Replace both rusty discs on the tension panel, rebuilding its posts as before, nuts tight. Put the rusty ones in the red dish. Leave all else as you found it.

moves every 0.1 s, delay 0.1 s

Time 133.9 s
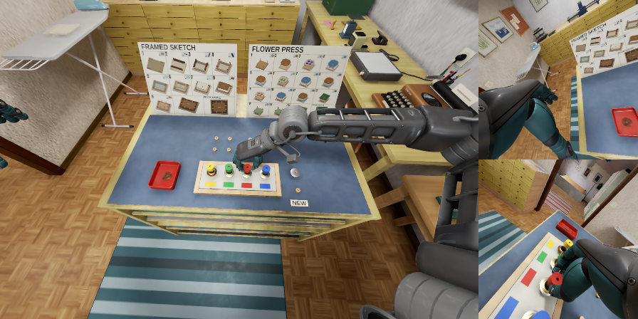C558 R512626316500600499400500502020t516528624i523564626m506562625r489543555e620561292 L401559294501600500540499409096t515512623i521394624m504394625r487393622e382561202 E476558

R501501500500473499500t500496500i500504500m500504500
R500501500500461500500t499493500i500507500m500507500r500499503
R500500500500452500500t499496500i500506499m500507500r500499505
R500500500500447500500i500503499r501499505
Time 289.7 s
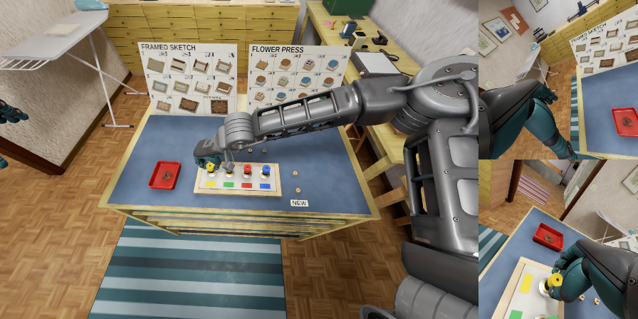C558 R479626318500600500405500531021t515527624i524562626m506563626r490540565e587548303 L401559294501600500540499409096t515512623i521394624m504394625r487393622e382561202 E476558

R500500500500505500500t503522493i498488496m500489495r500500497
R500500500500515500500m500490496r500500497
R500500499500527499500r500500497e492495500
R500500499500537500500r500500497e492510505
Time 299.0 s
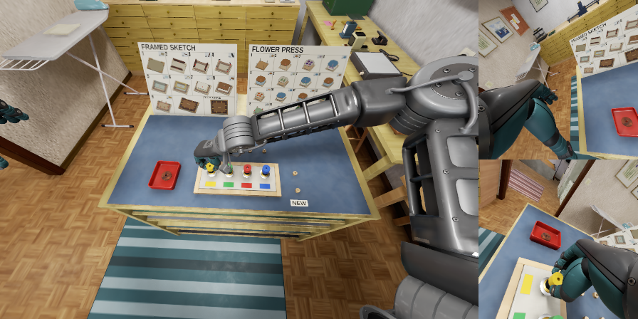C558 R479626318500600500410501543019t515529624i524562626m506563625r490540562e586547303 L401559294501600500540499409096t515512623i521394624m504394625r487393622e382561202 E476558

R499499500500546500500r500501497
R499500500500551500500
R499500501500555500500
R500499500500556499500t503521493r500501498
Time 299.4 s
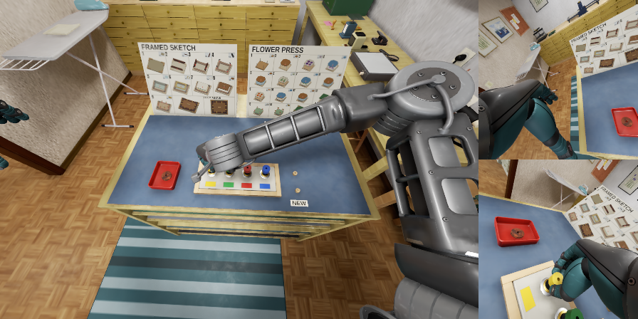C558 R479626318500600499452501588019t514529624i523562625m506564625r490541559e577550305 L401560294501600500540499409096t515512623i521394624m504394625r487393622e382561202 E476558

R500500500500557499500e448499495
R500500500500557499500e448498491
R500499500500557499500r500501499
R500499500500556499500
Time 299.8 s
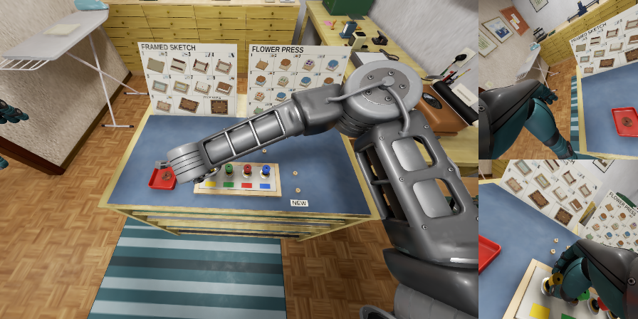C558 R479626318500600500539500592019t514529624i523562625m506563625r490542557e552550303 L401559294500600500540499409096t515512623i521394624m504394625r487393622e382561202 E476558

R500500500500556500500
R500500500500556500500e467508490
R499500499500556499500
R499500499500556499500e477509491
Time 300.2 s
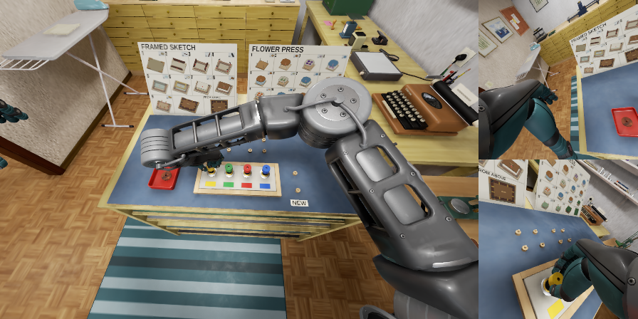C558 R479626318500600500593500536019t514529624i523562625m506564625r490543556e539555300 L401559294500600500540499409096t515512623i521394624m504394625r487393622e382561202 E476558

R500500500500556500500
R500500500500556500500
R500500500500556500500
R499500500500556500500
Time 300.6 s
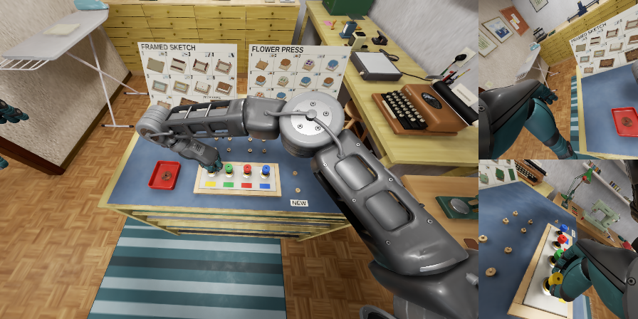C558 R479626318501600499591499458019t515529624i524562625m506564625r490543556e536562299 L401559294501600500540499409096t515512623i521394624m504394625r487393622e382561202 E476558

R499500500501556500500
R499500500501556500500e528503513
R500500500500556500500
R500500500500556501500
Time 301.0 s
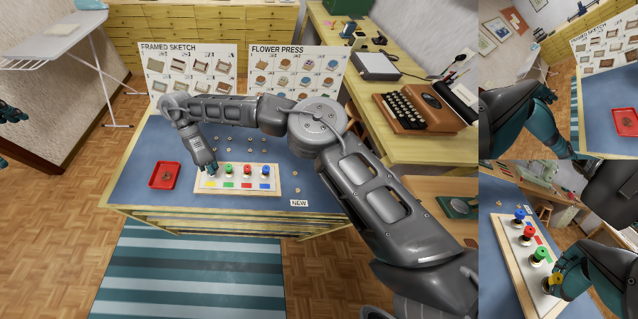C558 R479626318501600500533500406019t515529624i524562625m506564625r490543556e547564304 L401559294501600500540499409096t515512623i521394624m504394625r487393622e382561202 E476558

R499500500500556501500
R499500500500556500500e554486507
R499500500500556500500
R499500500501556500500
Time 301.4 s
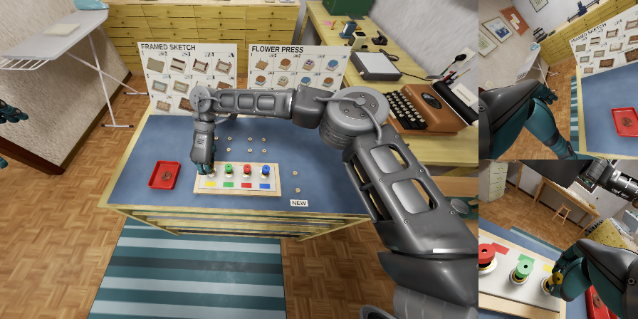C558 R479626318501600500464500407019t516529624i524562625m506564625r490543556e562561307 L401559294501600500540499409096t515512623i521394624m504394625r487393622e381561202 E476558

R499500500501556501500
R499500500500554501500
R499499500500550501500
R499499500500541501500
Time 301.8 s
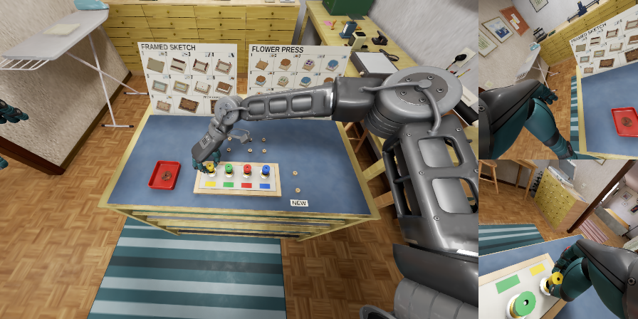C558 R479626318501600500405501468019t515529624i524562625m506563625r490543556e581546304 L401559294501600500540499409096t515512623i521394624m504394625r487393622e382561202 E476558

R499500500500530501500
R499499501500517500500
R499499501500506500500
hold
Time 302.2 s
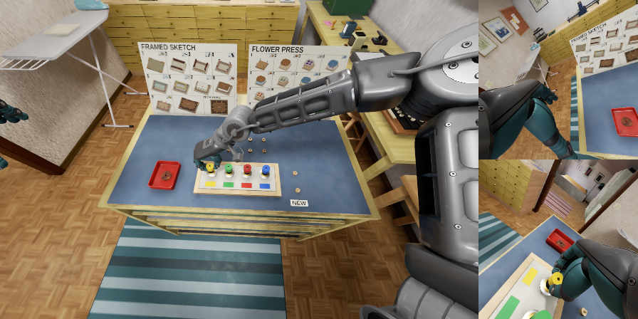C558 R479626318501600500400501503019t515529624i524562625m506563625r490543556e579535299 L401559294501600500540499409096t515512623i521394624m504394625r487393622e382561202 E476558

hold
Rt502515496i499492498m499492497
R499499500500498500500t500504499i500498499m500498499
R499500500500493500500t500499500i500501500m500501500
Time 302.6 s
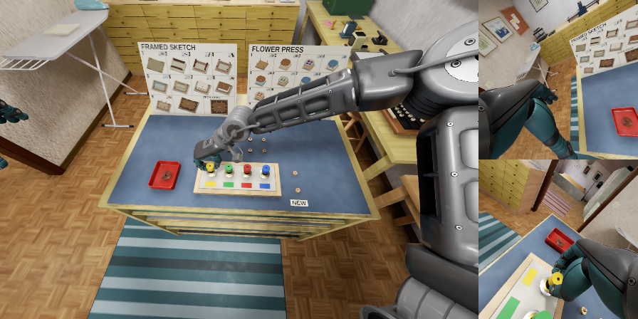C558 R479626318501600500400501503020t515528624i524562625m506563625r490543556e579535299 L401559294501600500540499409096t515512623i521394624m504394625r487393622e382561202 E476558

R500500500500486500500t500497500i500504500m500504500
R500500500500472500500t500496500i500507500m500506500
R500500501500458500500t499495500i500508500m500507500r500498504
R500500501499450500500t499495500i500505500m500504500r500499505
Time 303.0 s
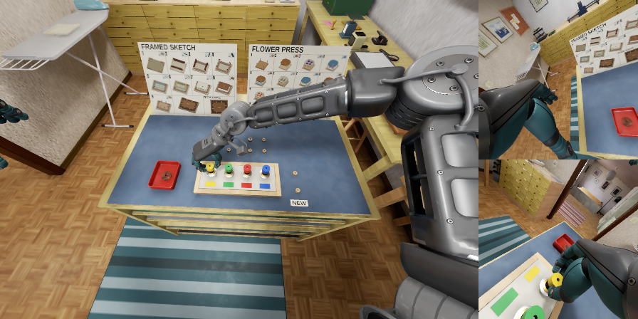C558 R479626318501600500403501475029t516524625i524567625m506568625r490543556e581544303 L401559294501600500540499409096t515512623i521394624m504394625r487393622e382561202 E476558

R500500500499448500500t499499500r500499505
R500501500500447500500t500501500r500499505
R500501500500446500500r500499505
R500500500500446500500
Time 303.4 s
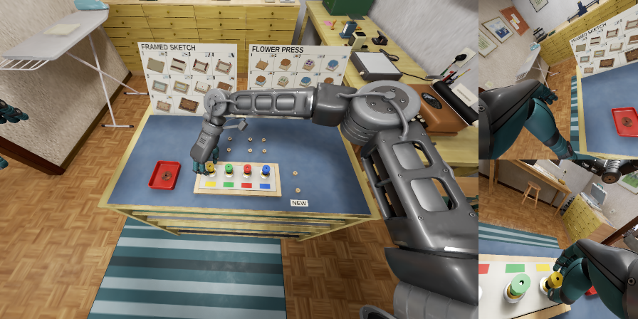C558 R479626318500600500446500416034t515522625i524571625m506571625r490541563e571560308 L401559294500600500540499409096t515512623i521394624m504394625r487393622e382561202 E476558

R500500499500446500500e447506492
R500500500500447500500
R500500500501447499500
R500500500501446499500
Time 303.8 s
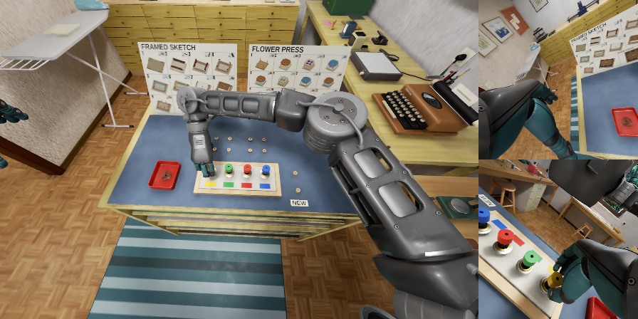C558 R479626318499600499528499404033t515523625i524571625m506571625r490541566e546564304 L401559294500600500540499409096t515512623i521394624m504394625r487393622e382561202 E476558

R500500500501446499500
R500500501502446500500
R500500501502447500500
R500499501501447500500e493481493
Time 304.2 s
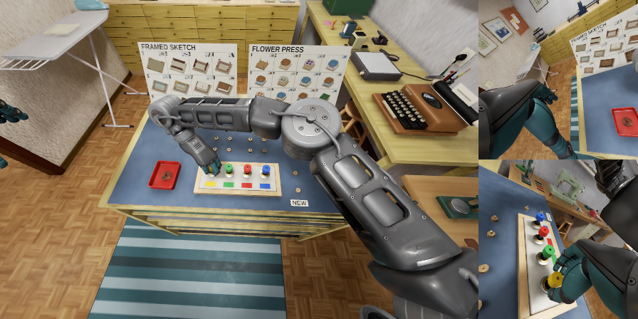C558 R479626318500600499587500450033t515523625i524571625m506571625r490541566e536562300 L401559294501600500540499409096t515512623i521394624m504394625r487393622e382561202 E476558

R500500500501448499500
R500499500501458500500
R500500500500472500500
R500500501500486500500
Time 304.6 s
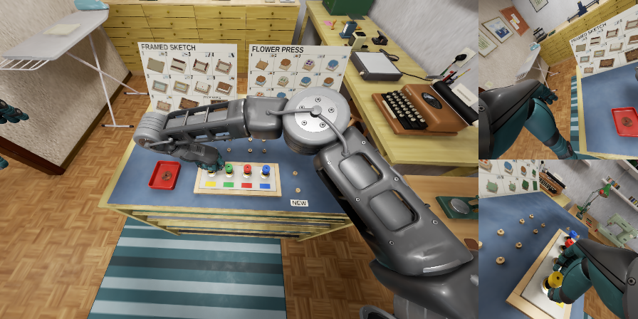C558 R479626318500600500600500507033t515523625i524571625m506571625r490541566e537556299 L401559294501600500540499409096t515512623i521394624m504394625r487393622e382561202 E476558

hold
hold
hold
Rt500505500i500495500m500495500
hold
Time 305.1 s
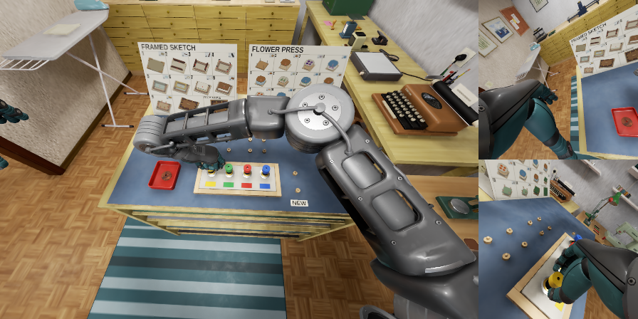C558 R479626318500600500599500511033t515523625i524571625m506571625r490541566e537556299 L401559294501600500540499409096t515512623i521394624m504394625r487393622e382561202 E476558

Rt500505500i500495500m500495500
Rt500505500i500495500m500495500
Rt500505500i500495500m500495500
Rt500501500i500499500m500499500
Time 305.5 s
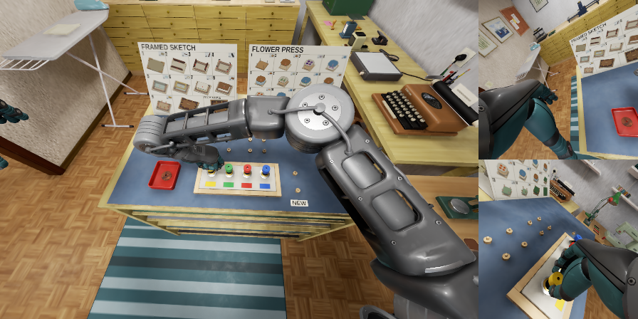C558 R479626318500600500599500511022t515528625i524564626m506565626r490541566e537556299 L401559294501600500540499409096t515512623i521394624m504394625r487393622e382561202 E476558

Rt500508498i499496499m500496498
Rt501517494i498493497m500493496r500500497
Rt502522492i498489496m500489495
Rt501519494i499491497m500491496r500500497
R500499499500505500500t500514496i499493498m500493497r500500497
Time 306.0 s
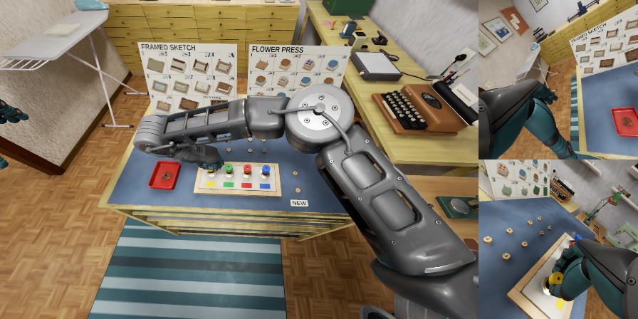C558 R479626318500600500599500511019t516530624i524563625m506565625r490541563e537556299 L401559294501600500540499409096t515512623i521394624m504394625r487393622e382561202 E476558

R501499499500515500500
R501500500500528500500r500500497
R501500500500539500500t501514496r500501497
R500500500500546500500
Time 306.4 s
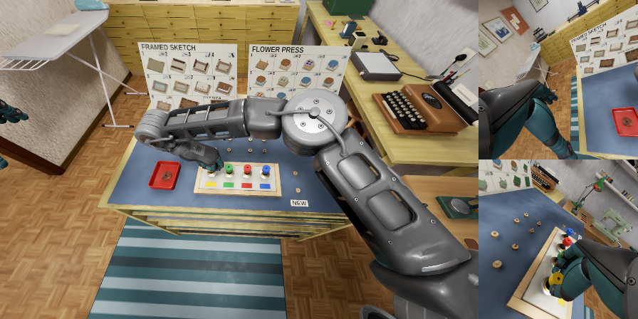C558 R479626318500600500597500475019t515529624i524563625m507565625r490541559e536559299 L401559294500600500540499409096t515512623i521394624m504394625r487393622e382561202 E476558

R500500499500549500500r500501497
R500500499500549500500t502514496
R500500499500549500500r500501498
R500500499500549500500
